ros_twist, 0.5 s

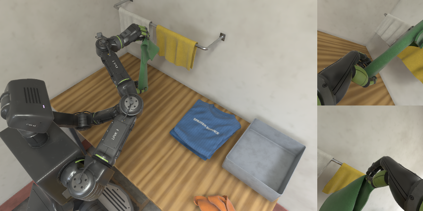R 653 93 1339, 78 -14 -61, 59 -12 79, 0, tips 16 41 123, 21 57 125, 4 55 124, -12 52 121, -28 54 109. L 598 77 1053, 95 -10 -29, -10 -99 1, 42, tips 15 -20 124, 21 -76 125, 4 -78 125, -12 -78 122, -28 -79 109. Base. Camera 4 -580 1924, 48 43 -76, 66 -75 0

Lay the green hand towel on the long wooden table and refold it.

right_twist: {linear: {x: 0.000, y: 0.000, z: 0.000}, angular: {x: 0.00, y: 0.00, z: 0.00}}
right_gripper: {position: 0.000}
right_thumb: {thumb_x: 0.000, thumb_y: 0.000, thumb_z: 0.000}
right_index: {index_x: 0.000, index_y: 0.000, index_z: 0.000}
right_middle: {middle_x: 0.000, middle_y: 0.000, middle_z: 0.000}
right_ring: {ring_x: 0.000, ring_y: 0.000, ring_z: 0.000}
right_little: {little_x: 0.000, little_y: 0.000, little_z: 0.000}
left_twist: {linear: {x: 0.000, y: 0.000, z: 0.000}, angular: {x: 0.00, y: 0.00, z: 0.00}}
left_gripper: {position: 0.030}
left_thumb: {thumb_x: 0.000, thumb_y: -0.027, thumb_z: -0.003}
left_index: {index_x: 0.000, index_y: 0.015, index_z: -0.002}
left_middle: {middle_x: 0.000, middle_y: 0.010, middle_z: -0.002}
left_ring: {ring_x: 0.000, ring_y: 0.015, ring_z: 0.000}
left_little: {little_x: 0.000, little_y: 0.016, little_z: 0.000}
cmd_vel: {linear: {x: 0.000, y: 0.000}, angular: {z: 0.000}}
